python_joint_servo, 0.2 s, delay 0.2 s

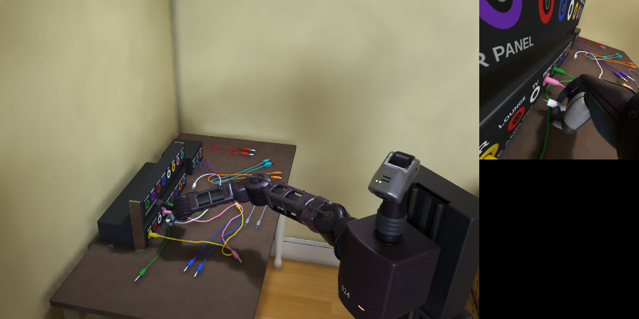R joints 53 81 -72 59 47 -66 132, 351 -733 33, 35 -28 -90, -63 -78 0, 2, tips 15 28 90, 16 47 92, 5 38 53, -8 36 47, -18 35 43. Torso joints 578. Base. Camera 738 601 1054, -39 -78 -48, -90 44 1
arm.servo_j([0.929, 1.414, -1.259, 1.024, 0.821, -1.155, 2.303])
arm.gripper.move(0.002)
arm.move_thumb(0.015, 0.028, 0.090)
arm.move_index(0.016, 0.047, 0.092)
arm.move_middle(0.005, 0.038, 0.053)
arm.move_ring(-0.008, 0.036, 0.047)
arm.move_little(-0.018, 0.035, 0.043)
torso.move(0.578)
base.move(0.000, 0.000, 0.000)

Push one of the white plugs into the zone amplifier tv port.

arm.servo_j([0.928, 1.404, -1.260, 1.010, 0.809, -1.144, 2.310])
arm.gripper.move(0.000)
arm.move_thumb(0.016, 0.033, 0.088)
arm.move_index(0.017, 0.042, 0.090)
